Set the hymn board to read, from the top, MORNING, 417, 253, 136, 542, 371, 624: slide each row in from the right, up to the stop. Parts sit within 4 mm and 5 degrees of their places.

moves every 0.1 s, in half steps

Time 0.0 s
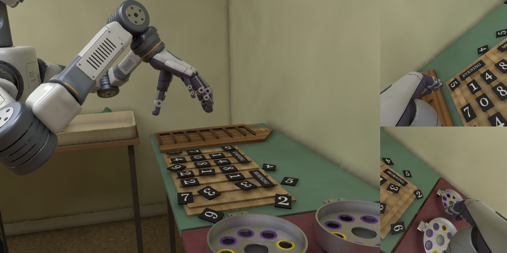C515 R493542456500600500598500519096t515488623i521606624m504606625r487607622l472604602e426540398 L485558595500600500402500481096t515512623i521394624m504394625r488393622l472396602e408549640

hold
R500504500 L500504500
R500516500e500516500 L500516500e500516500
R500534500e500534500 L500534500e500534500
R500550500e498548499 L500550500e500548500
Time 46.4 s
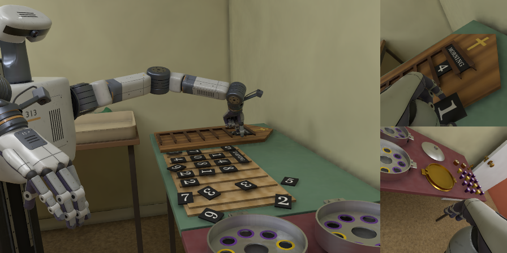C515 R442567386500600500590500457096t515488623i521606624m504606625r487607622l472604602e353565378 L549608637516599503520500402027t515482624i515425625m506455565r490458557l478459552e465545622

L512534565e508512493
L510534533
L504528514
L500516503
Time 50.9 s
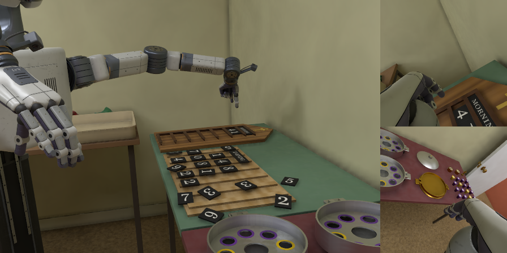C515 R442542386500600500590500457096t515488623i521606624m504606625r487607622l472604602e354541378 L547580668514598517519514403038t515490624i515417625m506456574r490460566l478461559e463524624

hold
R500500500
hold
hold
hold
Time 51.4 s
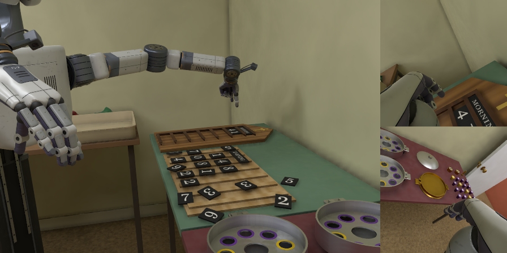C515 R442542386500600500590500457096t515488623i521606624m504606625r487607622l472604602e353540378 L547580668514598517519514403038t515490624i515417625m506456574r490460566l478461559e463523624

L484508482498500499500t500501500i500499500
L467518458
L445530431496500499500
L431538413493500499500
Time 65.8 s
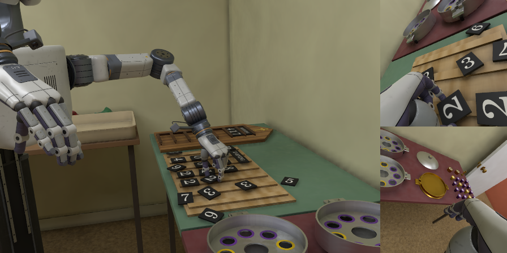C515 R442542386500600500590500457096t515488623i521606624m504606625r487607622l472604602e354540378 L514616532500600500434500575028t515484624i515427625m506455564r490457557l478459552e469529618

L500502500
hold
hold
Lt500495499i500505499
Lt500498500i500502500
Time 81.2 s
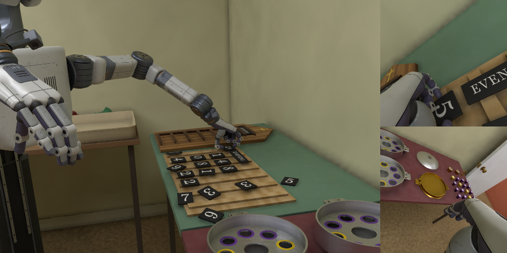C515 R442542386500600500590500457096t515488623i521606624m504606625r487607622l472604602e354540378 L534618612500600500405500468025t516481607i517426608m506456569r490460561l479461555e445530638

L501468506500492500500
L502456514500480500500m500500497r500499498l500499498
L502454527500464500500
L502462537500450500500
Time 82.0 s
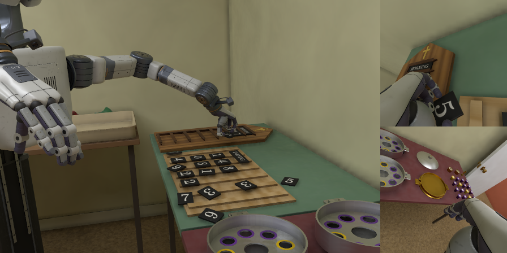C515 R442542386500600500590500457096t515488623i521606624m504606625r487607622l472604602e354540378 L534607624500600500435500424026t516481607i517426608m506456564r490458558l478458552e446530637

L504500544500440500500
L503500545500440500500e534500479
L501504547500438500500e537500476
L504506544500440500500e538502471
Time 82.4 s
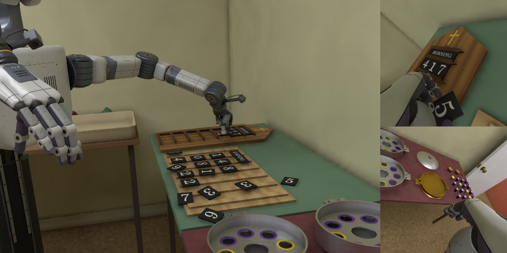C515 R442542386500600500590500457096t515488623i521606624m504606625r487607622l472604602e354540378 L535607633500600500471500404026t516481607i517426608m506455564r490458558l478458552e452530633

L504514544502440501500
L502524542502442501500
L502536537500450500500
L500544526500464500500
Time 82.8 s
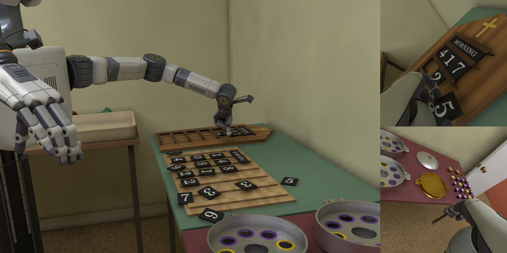C515 R442542386500600500590500457096t515488623i521606624m504606625r487607622l472604602e354540378 L535612641500600500510500401026t516481607i517426608m506455564r490458558l478458552e461533626

L500542516500480500500
L501534506
L500522503
L500510500500500500500
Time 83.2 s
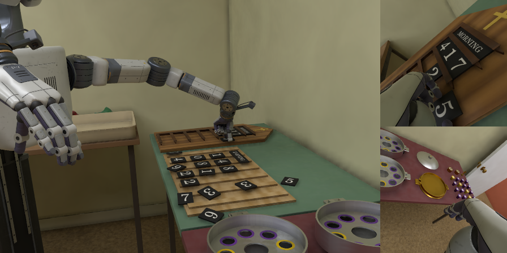C515 R442542386500600500590500457096t515488623i521606624m504606625r487607622l472604602e354540378 L535619643500600500519500402026t516481607i517426608m506455564r490458558l478458552e464536622

hold
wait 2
L499502502t500498500i500503500
L498502503500500500500t500500501i500501500
L498498503t499502500i500498500
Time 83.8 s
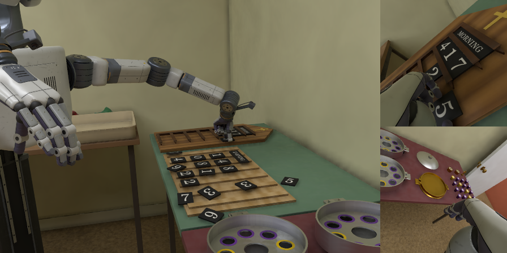C515 R442542386500600500590500457096t515488623i521606624m504606625r487607622l472604602e354540378 L535618643500600500520500402026t516482607i517426608m506455564r490458558l478458552e464536622

L498494503t499504502i499495500
L499482502t498506505i498492505m500501502r500500502l500500501
L500472500t500505504i499494505m500501505r500501504l500502504
L500466500m500500506l500501503
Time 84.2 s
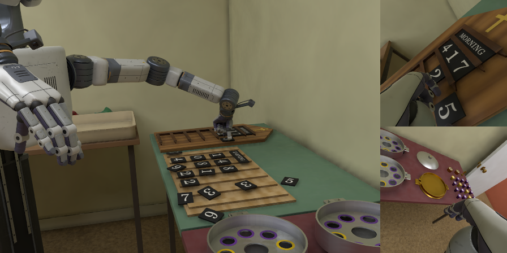C515 R442542386500600500590500457096t515488623i521606624m504606625r487607622l472604602e354540378 L535616644500600500520500402035t515487611i515418612m506456567r490459560l478459553e463535624

L500466500i500500501m500500506r500500504l501502505
L500478500m500500505r500499503l501501504
Lr500500502l501501503
Lr500500502l500500502
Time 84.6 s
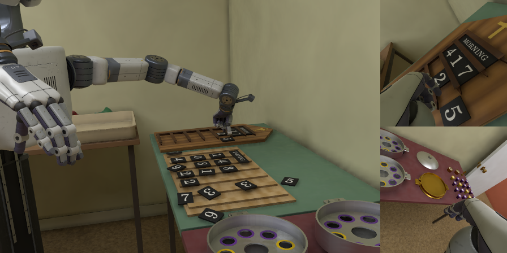C515 R442542386500600500590500457096t515488623i521606624m504606625r487607622l472604602e354540378 L535611644500600500520500402036t516488611i515418613m506456574r490459564l479461559e462534625

Lm500500501
Lt499500500r500501501
Lt500500501i500499501
Lt500504506i499494507
Lt502512511i499485511
Lt499519510i500480509r500500501
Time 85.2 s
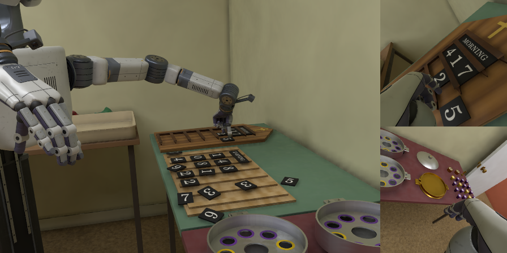C515 R442542386500600500590500457096t515488623i521606624m504606625r487607622l472604602e354540378 L535611644500600500520500402051t516497621i514406623m506457574r490460565l478461560e462534625

Lt498518505i501485503
Lt502512501i501493500
Lt500505500
hold
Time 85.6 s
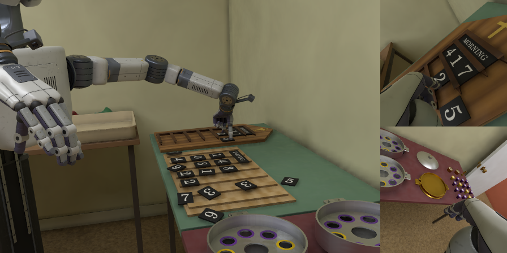C515 R442542386500600500590500457096t515488623i521606624m504606625r487607622l472604602e354540378 L535611644500600500520500402071t516512623i515395624m506457574r490460566l479461560e462534625

hold
hold
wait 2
L501498498503500500500t500485502i500514502
L502496497506500502500t500483502i500517502
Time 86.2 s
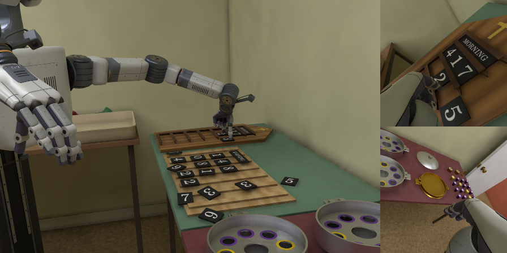C515 R442542386500600500590500457096t515488623i521606624m504606625r487607622l472604602e354540378 L535611643500600501520501402059t515504624i515403625m506457574r490460566l479461560e462534625

L502496497506500502500t500485501i500515501
L501496498509500502500t500490500i500510500
L500500497509500502500t500493500i500508500m500500499r500500499l500500499
L501506493512500501500t500496500i500502500m499500500r499500500l501500500
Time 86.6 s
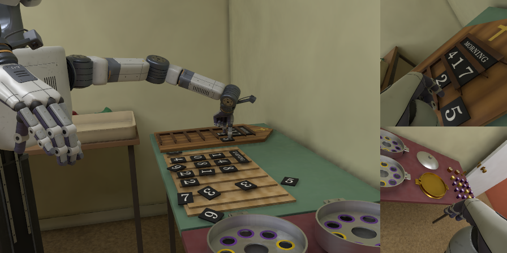C515 R442542386500600500590500457096t515488623i521606624m504606625r487607622l472604602e354540378 L535610643499600507520507402039t515491625i515417626m506457574r490460566l478461559e463534623

L502508494512500501500t501490499i501508499m500500499r500500499l500500499
L502508494512500501500t501479497i502519497m500500497r500500497l500500497
L501508498t500502500i500498500m500500501r500500501l500500501
L500508500503500502500r500500501l500500501
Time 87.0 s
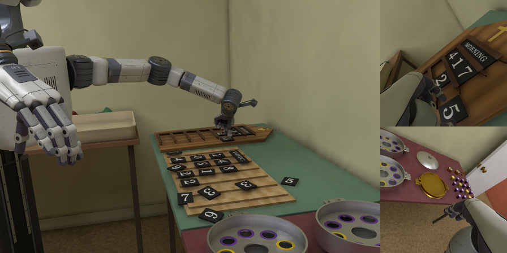C515 R442542386500600500590500457096t515488623i521606624m504606625r487607622l472604602e354540378 L536612642498599513520513403026t516482624i516424625m506457573r490460565l479461559e465535621

L499508502502500501500m500500502
L499508502
L496506515
L494502533e498494506
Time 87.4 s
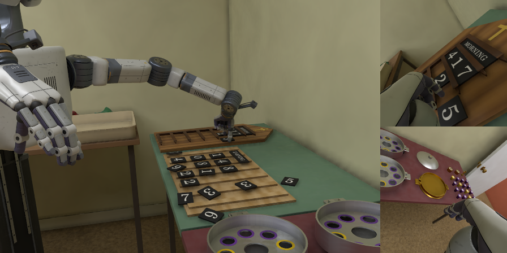C515 R442542386500600500590500457096t515488623i521606624m504606625r487607622l472604602e354540378 L535613644497599514519514403039t515490625i515416626m506457574r490460566l478461559e465536621

L488500557
L485500577
L482500588
L483500586
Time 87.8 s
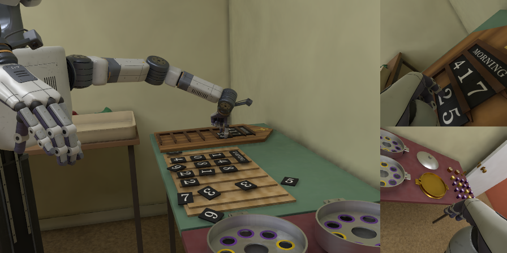C515 R442542386500600500590500457096t515488623i521606624m504606625r487607622l472604602e354540378 L532613659497599514519514403039t515491625i515416626m506457574r490460566l478461559e462535624

L487500569
L490498551
L496500525
L498500509
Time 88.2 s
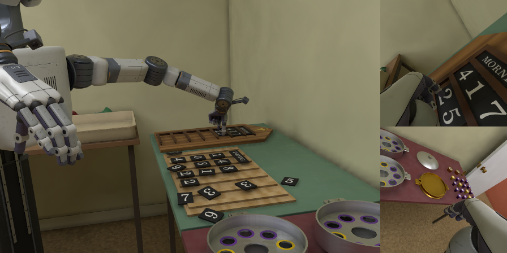C515 R442542386500600500590500457096t515488623i521606624m504606625r487607622l472604602e354540378 L530613668497599513519514403039t515491625i515416626m506457574r490460566l478461559e461536626

hold
hold
L500488487
R500500500 L501476470500504500500
L495468438501510498500
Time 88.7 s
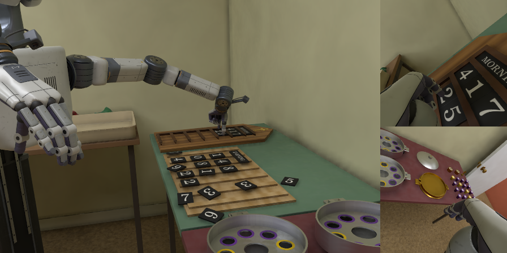C515 R442542386500600500590500457096t515488623i521606624m504606625r487607622l472604602e354540378 L530611665497599514519514403039t515491625i515416626m506457574r490460566l478461559e459534627

L488470409500514497500
L482482384498520496500
L480492370499522494500
L478500366499524494500
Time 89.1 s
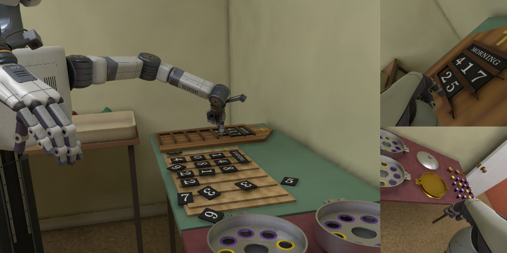C515 R442542386500600500590500457096t515488623i521606624m504606625r487607622l472604602e354540378 L528607644502599514507514401039t515490625i515416626m506457574r490460566l478461559e454531632

L478500366498524496500e502494501
L478502366497526498500e511494493
L479500364498526496500
L478502366498524496500
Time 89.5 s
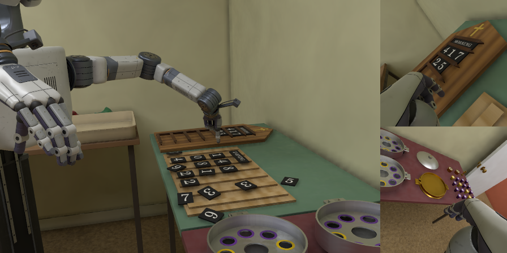C515 R442542386500600500590500457096t515488623i521606624m504606625r487607622l472604602e354540378 L524607618508599512490513401039t515490625i515416626m506457574r490460566l478461559e455531631

L477502367498524496500
L477502367497524498500
L477502367497524498500
L478500366495526496500e546502455
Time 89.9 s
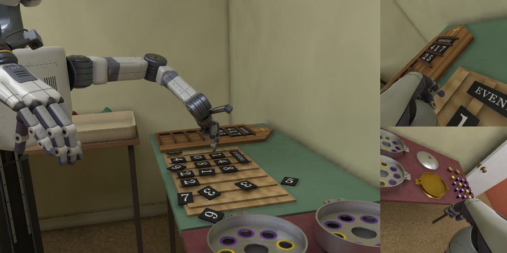C515 R442542386500600500590500457096t515488623i521606624m504606625r487607622l472604602e354540378 L519607591512599509474512404039t515490625i515416626m506457574r490460566l478461559e462533625

L478500366495526496500
L479500369495524496500
L479502369497524498500
L478502366497526498500e551514423
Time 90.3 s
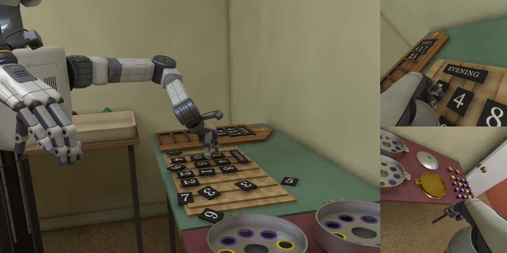C515 R442542386500600500590500457096t515488623i521606624m504606625r487607622l472604602e354540378 L515607564516599504458511410039t515490625i515416626m506457574r490460566l478461559e472535613

L479500369495524496500e548510416
L477500367495524496500e545510411
L479500369495524496500e540514404
L480500367495526496500e534514405
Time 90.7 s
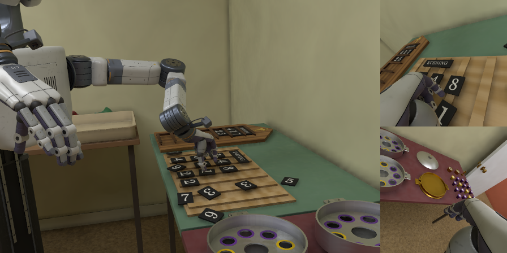C515 R442542386500600500590500457096t515488623i521606624m504606625r487607622l472604602e354540378 L511607538519598499444510418039t515490625i515416626m506457574r490460566l478461559e481537595

L479502371495524496500e528514403
L480508380497524498500
L483514398497520498500
L489522430497514498500
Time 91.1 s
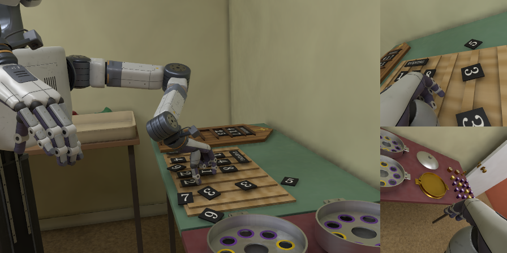C515 R442542386500600500590500457096t515488623i521606624m504606625r487607622l472604602e354541378 L507608514521598494432510427039t515490625i515416626m506457574r490460566l478461559e486540577

L494522462
L498516486
L498506496499502502500
hold
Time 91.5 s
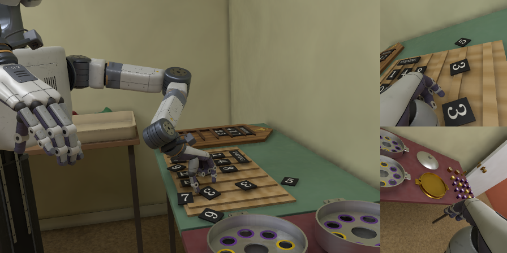C515 R442542386500600500590500457096t515488623i521606624m504606625r487607622l472604602e354540378 L506612509521597492430509429039t515490625i515416626m506457574r490460566l478461559e486543572

hold
L502500501
L502510501
L500526500501500498500
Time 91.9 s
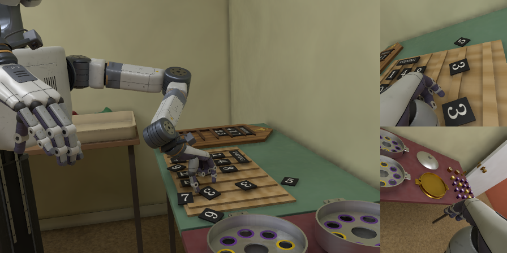C515 R442542386500600500590500457096t515488623i521606624m504606625r487607622l472604602e354540378 L506612509521598492430509430039t515490625i515416626m506457574r490460566l478461559e486543573

L498530499503500500500e499510489
hold
hold
hold
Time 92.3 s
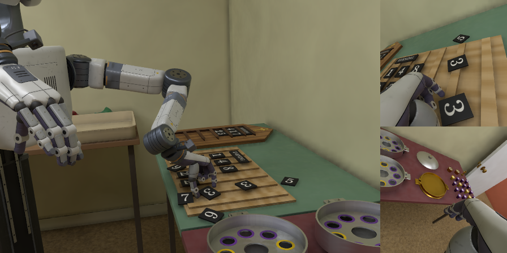C515 R442542386500600500590500457096t515488623i521606624m504606625r487607622l472604602e354540378 L506616509521598493430510430039t515490625i515416626m506457574r490460566l478461559e485544571

hold
Lt500494500i500505500
hold
Li500505500
Lt500496500i500505500
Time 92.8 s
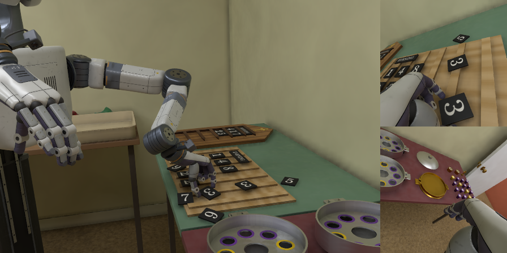C515 R442542386500600500590500457096t515488623i521606624m504606625r487607622l472604602e354540378 L506616509521598493430510430031t515485625i515421626m506457574r490460566l478461559e485544571

Li500505500
Lt500497500i500505500
Lt500499500i500502500
Lt500495499i500505499m500500499r500500499l501500499
Lt500492499i500507499m500500497r500500497l501500497
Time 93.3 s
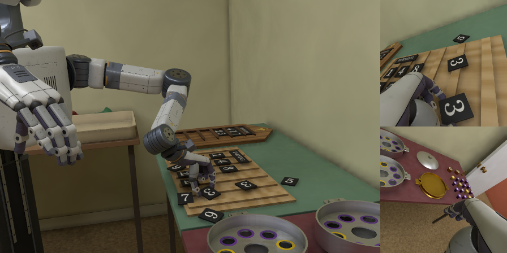C515 R442542386500600500590500457096t515488623i521606624m504606625r487607622l472604602e354540378 L506616509521598493430510430028t515483625i515425626m506457574r490460566l479461559e485544571

Lt500491499i500508499
Li501508499m500500497r500500497l501500497
Lm500500497r500500497l500500498
L500498500m500500497l500500498
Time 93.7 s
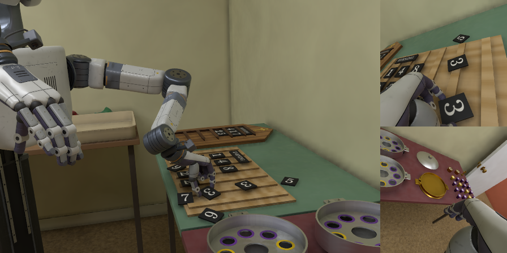C515 R442542386500600500590500457096t515488623i521606624m504606625r487607622l472604602e354540378 L506616509521598493430510430026t515482625i515425625m506457570r490460562l479461556e485544571

L502486504m500500497r500500497l500500498
L503470512500498500500
L508460542498490499500m500500497r500499498l500499498
L514458572496482499500e494476569
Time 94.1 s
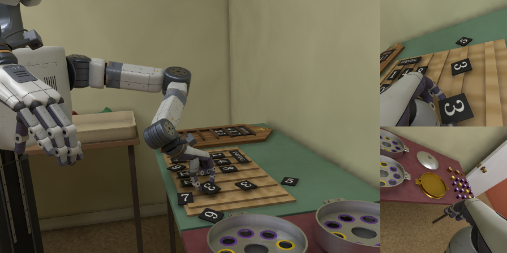C515 R442542386500600500590500457096t515488623i521606624m504606625r487607622l472604602e354540378 L507611512521598493431510428026t515482625i515425626m506457567r491460559l479460553e486542575

L520470604496476499500e487474591
L523486623496472499500m500499499r499499499l500499499e477480604
L525498634496470499500e467486606
L525500637497468498500e460488606
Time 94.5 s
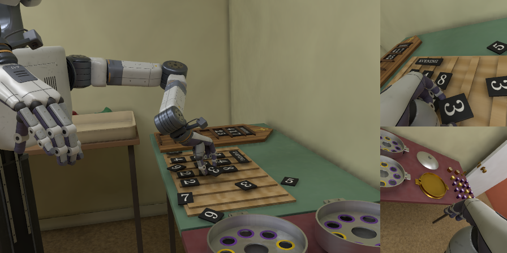C515 R442542386500600500590500457096t515488623i521606624m504606625r487607622l472604602e354540378 L511607535523597494445508417027t515482625i515425626m506456565r490459558l478459552e481538594

L523500635497468498500e455486599
L523500635497468498500e450488593
L525500634495470496500e445484589
L526500635495468496500
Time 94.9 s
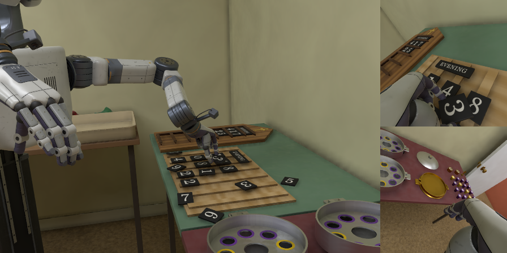C515 R442542386500600500590500457096t515488623i521606624m504606625r487607622l472604602e354540378 L516607561526597496464506407027t515482625i515425626m506456565r490459558l478459552e472535613

L526500635495468496500
L525500634497470498500
L525500637498470496500
L526500635498468496500
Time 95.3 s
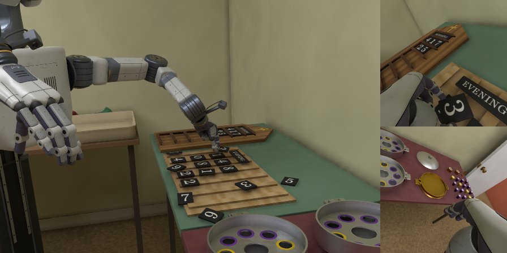C515 R442542386500600500590500457096t515488623i521606624m504606625r487607622l472604602e354540378 L521607588528596499485504401027t515482625i515425626m506456565r490459558l478459552e460533627

L525500634498468496500
L526500632498468496500
L525498634498470493500
L523500633499470494500
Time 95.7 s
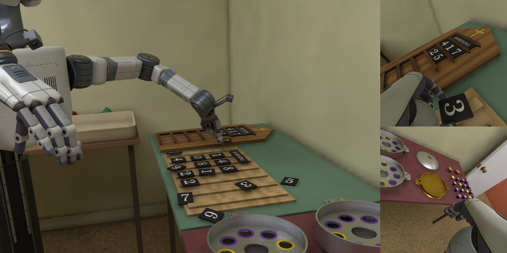C515 R442542386500600500590500457096t515488623i521606624m504606625r487607622l472604602e354540378 L526607615531595504507502400027t515482625i515425626m506456565r490459558l478459552e452532633

L522504627499470494500
L522512611498474496500
L516524586498480496500
L511532560500486497500e513500493
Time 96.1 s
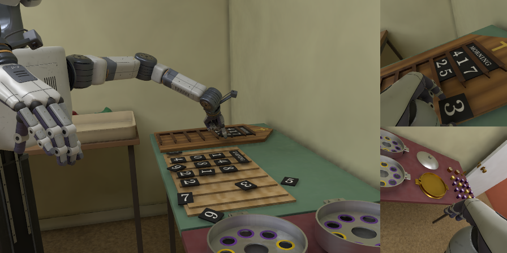C515 R442542386500600500590500457096t515488623i521606624m504606625r487607622l472604602e354540378 L530609638533594508525500403027t515482625i515425626m506456565r490459558l478459552e450532635

L507534531501492498500
L503526512
L500516500
L500506500
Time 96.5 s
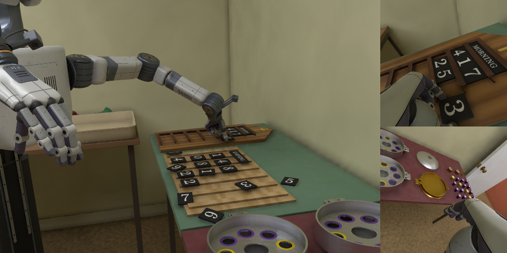C515 R442542386500600500590500457096t515488623i521606624m504606625r487607622l472604602e354540378 L531615642533594510528500404027t515482625i515425626m506456565r490459558l478459552e452532633

hold
hold
hold
L499502502t500496500i500504500
L499500502500498500500t500501500i500501500
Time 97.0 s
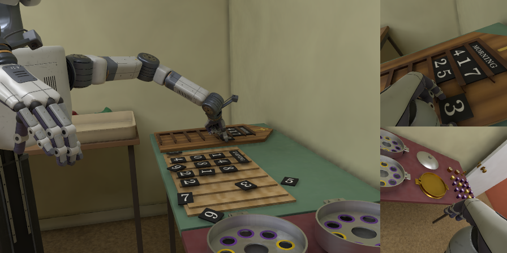C515 R442542386500600500590500457096t515488623i521606624m504606625r487607622l472604602e354540378 L531615642533594510528500404027t515482625i515425626m506456565r490459558l478459552e452532633

L499498504t500502500i500498500
L502498507504502501500t500504500i500496500
L511494509512508504500t500507500i500492500m500500502r500500502l500500502
L521494512521514506500t500505500m500501505
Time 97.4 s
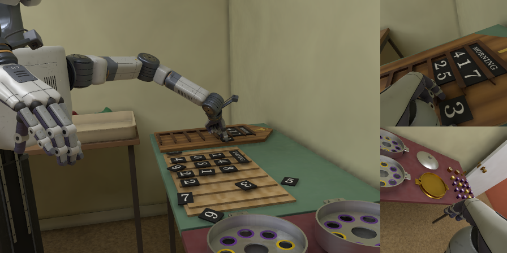C515 R442542386500600500590500457096t515488623i521606624m504606625r487607622l472604602e354540378 L532614644532594512527503404034t515487625i515420626m506456565r490459558l478459552e452532633

L517494521519514505500i500496500m500500506r500501506l501502505
L504496537515510504500m500500506
L490496558507504501500m500500504r500501504l500500503
L486498570m500500503r500500502l500500502
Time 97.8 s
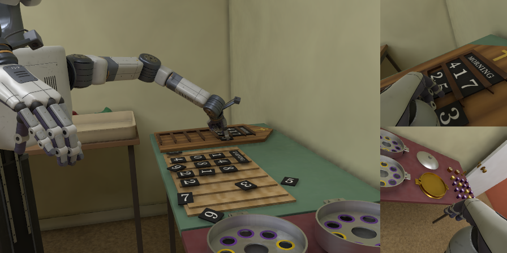C515 R442542386500600500590500457096t515488623i521606624m504606625r487607622l472604602e354540378 L533613651531593520519514403038t515490625i515417626m506456572r490460564l479461557e453533633

L487500566i500501500r500500502l500500502
L490500551m500500501
L496500528r500500501
hold
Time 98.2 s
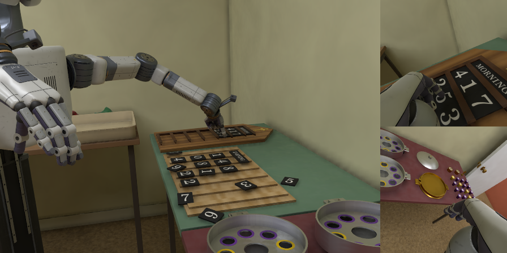C515 R442542386500600500590500457096t515488623i521606624m504606625r487607622l472604602e354540378 L531613661531593519519514403038t515490625i515417626m506456574r490460566l478461559e449532635

Lt500499500
hold
Lt500498500
L501494493t500498499
L500482480499500502500t500497499
L497470452498500506500t500499500
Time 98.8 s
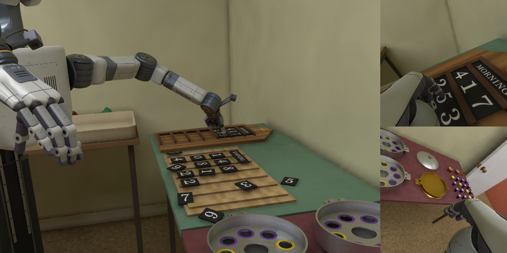C515 R442542386500600500590500457096t515488623i521606624m504606625r487607622l472604602e354540378 L531612660531593519520514403037t515489624i515417626m506456574r490460566l478461559e449532635

L491468414494500511500
L487476383492498514500
L483488367489498517500t500501500
L480496360488498519500
